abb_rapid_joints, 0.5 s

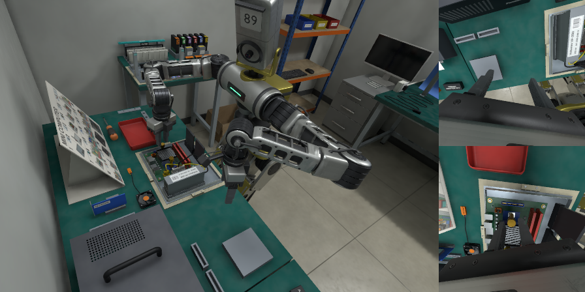R joints 78 30 -79 110 -98 98 149, 388 -78 102, 0 0 -100, -94 -34 0, 27. L joints 127 76 -112 120 105 -98 19, 346 323 213, 0 0 -100, -42 -91 0, 75. Torso joints 372. Base. Camera 677 675 777, -47 -60 -64, -84 52 13
T_ROB_R: MoveAbsJ [77.9,29.9,-79.1,110.1,-98.3,98.2,148.7], vmax, fine, tool0;
T_ROB_R: g_MoveTo 26.8;
T_ROB_L: MoveAbsJ [127.4,75.8,-111.8,120.1,105.0,-98.0,18.6], vmax, fine, tool0;
T_ROB_L: g_MoveTo 74.9;
Set_torso [371.9];
Set_base [0.0,0.0,0.0];

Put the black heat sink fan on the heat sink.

T_ROB_R: MoveAbsJ [84.1,35.2,-77.6,113.6,-91.0,100.2,143.3], vmax, fine, tool0;
T_ROB_L: MoveAbsJ [117.9,61.7,-112.7,114.7,102.9,-86.6,-14.9], vmax, fine, tool0;
T_ROB_L: g_MoveTo 77.5;
Set_torso [372.9];
